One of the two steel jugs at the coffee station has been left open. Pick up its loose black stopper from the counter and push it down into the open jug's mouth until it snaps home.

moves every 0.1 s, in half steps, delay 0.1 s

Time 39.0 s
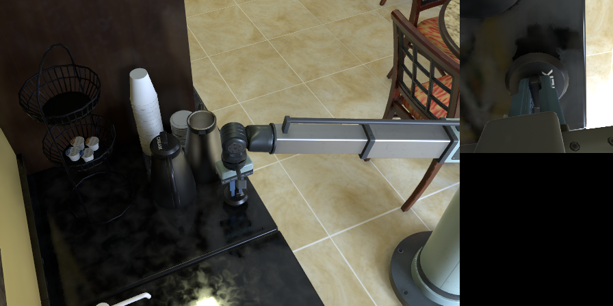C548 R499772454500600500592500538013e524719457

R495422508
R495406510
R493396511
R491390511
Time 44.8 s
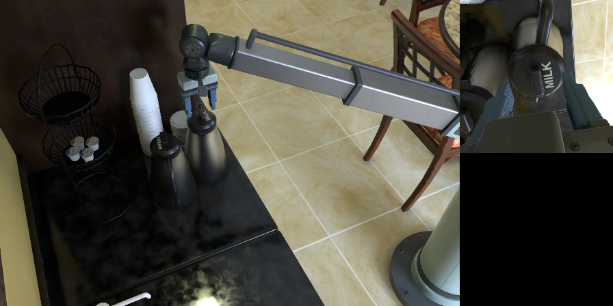C548 R476717486500600500592500538066e500670486

R500444500
R500458500
R500476500
hold
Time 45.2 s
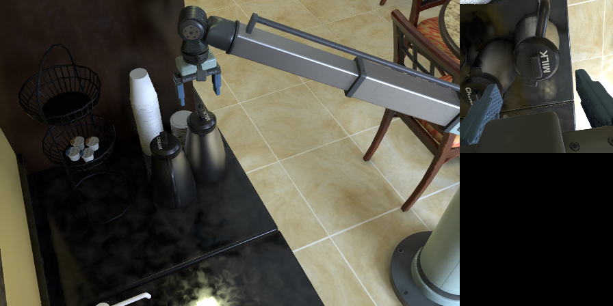C548 R476707486500600500592500538094e499659485

hold
hold
hold
hold
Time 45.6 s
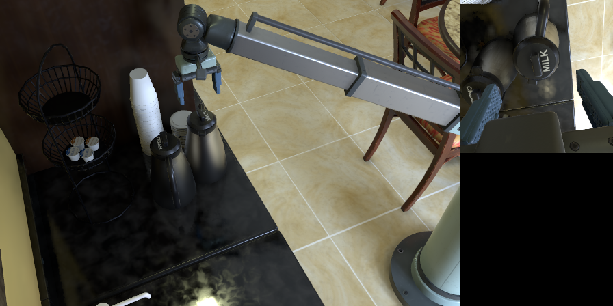C548 R476706486500600500592500538094e499658486

hold
hold
hold
hold
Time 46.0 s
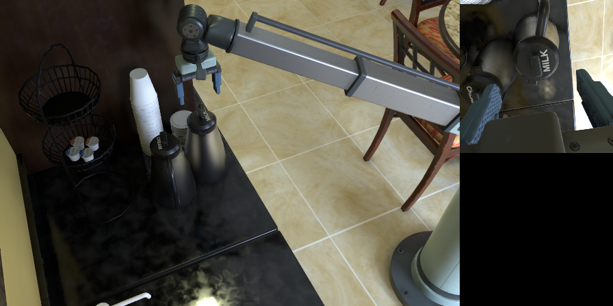C548 R476706486500600500592500538094e499658486

done
